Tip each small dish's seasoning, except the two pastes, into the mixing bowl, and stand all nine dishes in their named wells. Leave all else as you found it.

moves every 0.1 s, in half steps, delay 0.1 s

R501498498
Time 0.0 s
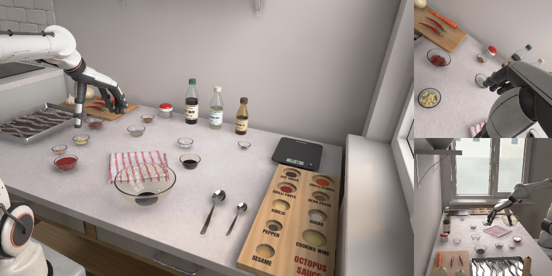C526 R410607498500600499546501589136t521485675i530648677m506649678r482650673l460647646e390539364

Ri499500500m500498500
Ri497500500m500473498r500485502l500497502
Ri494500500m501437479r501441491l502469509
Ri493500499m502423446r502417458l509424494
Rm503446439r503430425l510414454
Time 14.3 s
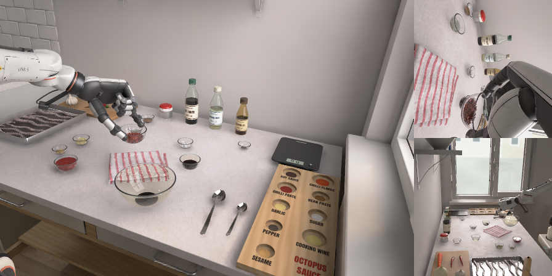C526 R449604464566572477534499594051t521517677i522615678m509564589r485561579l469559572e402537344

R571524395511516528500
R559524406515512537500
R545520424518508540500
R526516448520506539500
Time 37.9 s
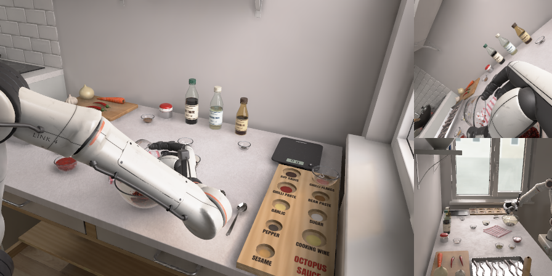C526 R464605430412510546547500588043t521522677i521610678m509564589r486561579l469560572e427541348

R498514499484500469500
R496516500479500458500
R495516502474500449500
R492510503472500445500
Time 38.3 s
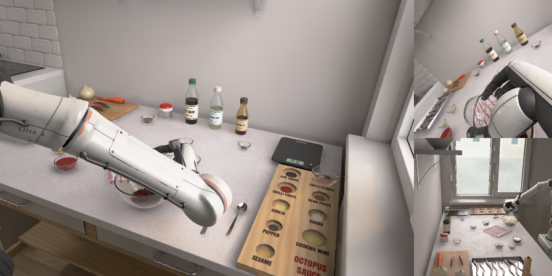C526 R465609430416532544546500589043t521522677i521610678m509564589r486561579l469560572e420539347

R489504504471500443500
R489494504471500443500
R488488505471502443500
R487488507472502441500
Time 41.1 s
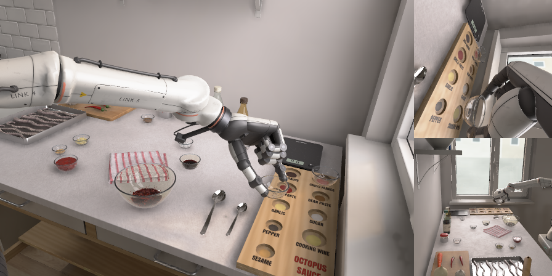C526 R552611406550571451569501573043t522522677i521610678m509564589r486561579l469560572e420540353

R592566457499508497500
R574558466501506498500
R554544474501504498500
R530526481
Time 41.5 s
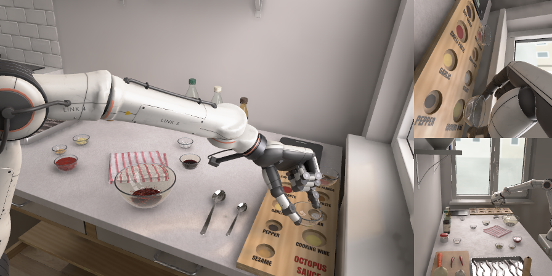C526 R570624399547572449573501569043t522522677i521610678m509564589r486561579l469560572e433544358

R514514487499502497500
hold
hold
hold
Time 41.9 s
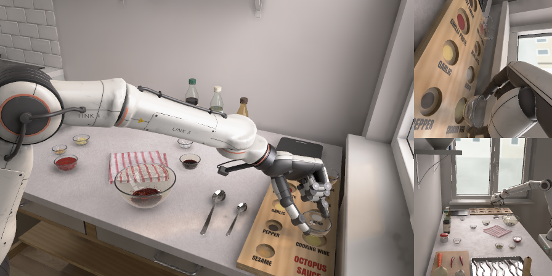C526 R573627397548571448573501568043t522522677i521610678m509564589r486561579l469560572e434545359

hold
hold
hold
Rt500514498
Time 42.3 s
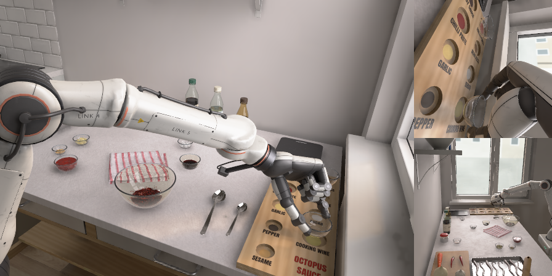C526 R573627397548571448574500568043t522522677i521610678m509564589r486561579l469560572e434545358

hold
R500504496
R501510494501500498500
R501514494
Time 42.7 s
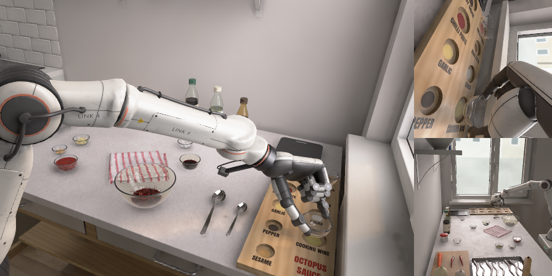C526 R573628397548571448574500568043t521522677i521610678m509564589r486561579l469560572e434545358

R500516496
R499516497
R499514497
R498512499
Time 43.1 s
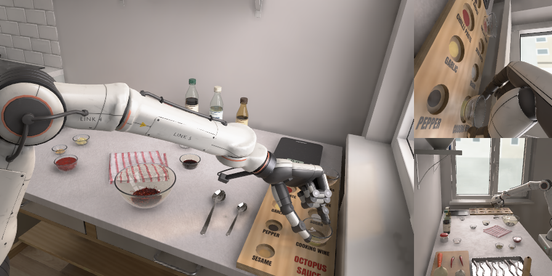C526 R574631396548571448574500568043t521522677i521610678m509564589r486561579l469560572e435546359

R498510499
hold
hold
hold
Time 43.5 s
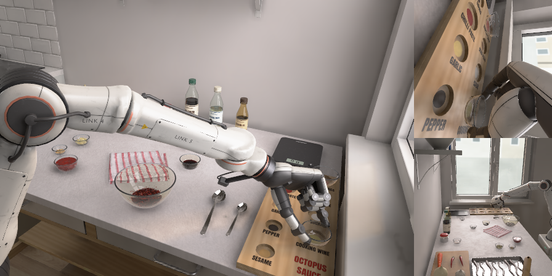C526 R574633396548571448574500568043t521522677i521610678m509564589r486561579l469560572e436546359

Rt501511499i501489499
Rt500504500i500496500
Rt500499500i500501500
Rt500499500i500501500
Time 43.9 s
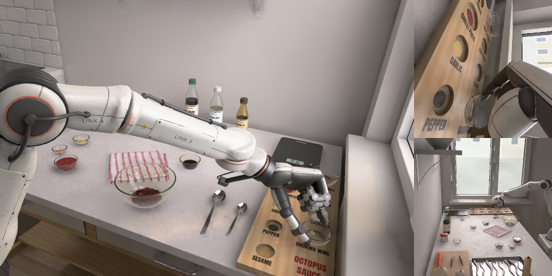C526 R574633396548571448574500568044t520521677i521610678m509564589r486561579l469560572e436546359

Rt500498500i500502500
Rt500498500i500502500
Rt500496500i500504500
Rt500497500m500499505r500498503l501498503
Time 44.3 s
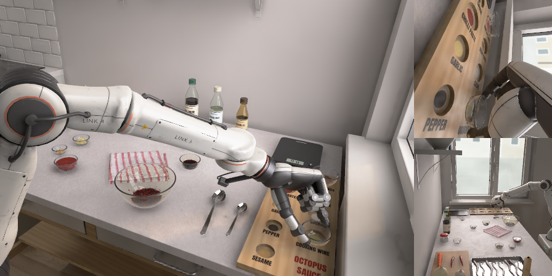C526 R574634396548571448574500568048t520519677i521613678m509564589r486561579l469560572e436546359

Rt501499500m500499508r500499505l500498505
Ri501500500m500499508r500496506l501497508
Rt501499500i501502500m500500509r500498508
R498496499i500502500m500500508r500500505l500500504
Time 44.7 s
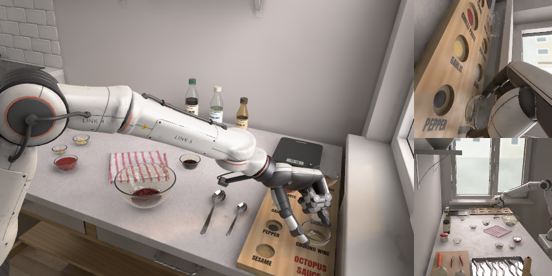C526 R574634396548571448574500568050t521517677i521615678m509562596r486559584l469557577e436546359

R497492501m500500506r500501505l501500502
R493482505m500500503r500500503l501500502
R485472512r500500503l501500502
R466470532500498500500m500500501r500499502l500500502
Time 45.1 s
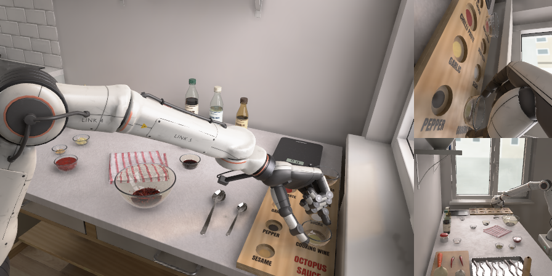C526 R573631397548571448573500568052t521516677i521617678m509562605r486558592l470556582e434545359

R446470549500496500500t500497500i500502500r500499502l500499502
R427476568500494500500
R414480582500492500500
R405486589499490502500l501500500
